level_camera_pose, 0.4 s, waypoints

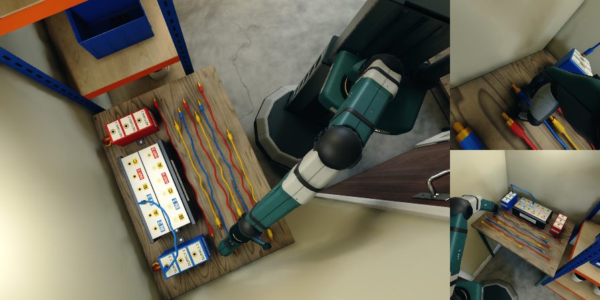R 16 1036 -223, 12 99 -7, -77 5 -63, 5, tips 17 32 107, 19 59 108, 7 44 74. Base. Camera 1032, -1 99 12, 100 1 0
R504759194512599493423505437005t500500500i500500500m500500500 B500500500

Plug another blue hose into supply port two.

R504759194512599493423505437000t503525484i504478484m500500496
